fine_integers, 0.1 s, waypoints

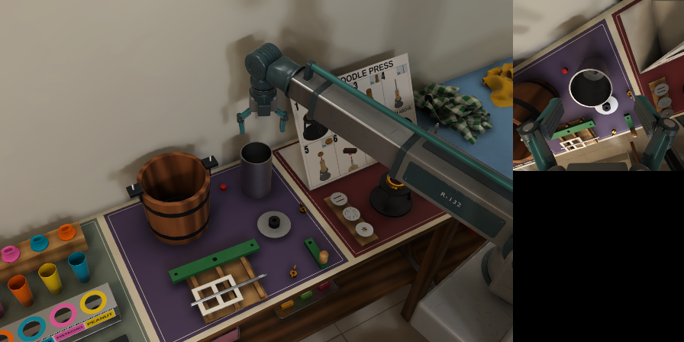R 760 112 219, 0 0 -100, -59 -81 0, 96. Base. Camera -62 837 1234, 52 -44 -73, -64 -77 1
76026,11152,21921,29838,-9688,2,9599,0,0,0

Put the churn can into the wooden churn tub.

75852,13725,18112,29451,-11026,46,9600,-6,-25,-1
